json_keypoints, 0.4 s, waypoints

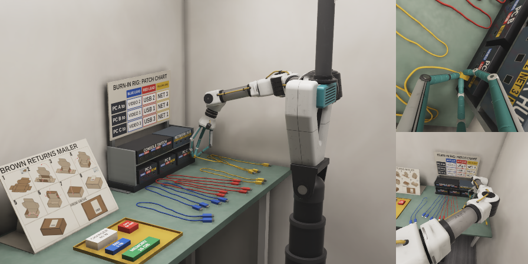R 729 -466 57, 30 22 -93, 95 1 30, 10, tips 0 -13 198, 16 0 202, -6 0 199. Base. Camera -510 1583 781, 50 -83 -25, -86 -51 0
{"arm": {"points": [693.3, -492.4, 168.7, 714.5, -466.2, 52.5, 743.2, -465.9, 61.7], "thumb": [0.0, -12.9, 198.1], "index": [15.6, 0.4, 201.5], "middle": [-5.8, 0.4, 199.2]}, "base": [0.0, 0.0, 0.000]}

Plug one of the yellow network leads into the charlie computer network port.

{"arm": {"points": [709.7, -490.8, 168.9, 736.0, -464.4, 54.3, 756.6, -464.3, 61.1], "thumb": [0.0, -6.2, 200.9], "index": [-4.5, 8.3, 195.2], "middle": [-5.2, 11.1, 200.3]}, "base": [-0.2, -0.6, 0.000]}
